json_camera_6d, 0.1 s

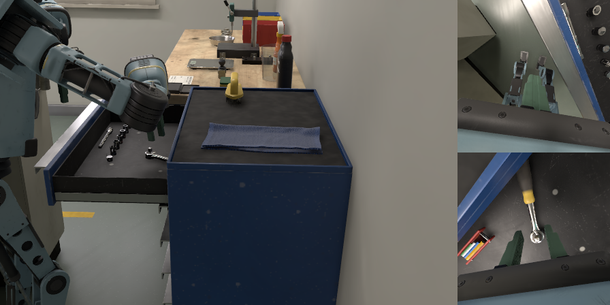R -222 -55 1545, 13 94 32, -54 34 -77, 37. L -544 -177 1663, 0 92 40, 70 29 -66, 0. Camera 654, 1 -92 -40
{"right": {"position": [-0.222, -0.055, 1.545], "rotation": [0.834, 0.073, -0.547, -0.537, 0.342, -0.772], "gripper": 0.037}, "left": {"position": [-0.544, -0.177, 1.663], "rotation": [0.718, -0.277, 0.639, 0.696, 0.288, -0.657], "gripper": 0.000}}

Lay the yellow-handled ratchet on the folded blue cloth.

{"right": {"position": [-0.221, -0.048, 1.547], "rotation": [0.829, 0.076, -0.554, -0.544, 0.340, -0.767], "gripper": 0.037}, "left": {"position": [-0.544, -0.177, 1.663], "rotation": [0.718, -0.276, 0.639, 0.696, 0.289, -0.657], "gripper": 0.000}}
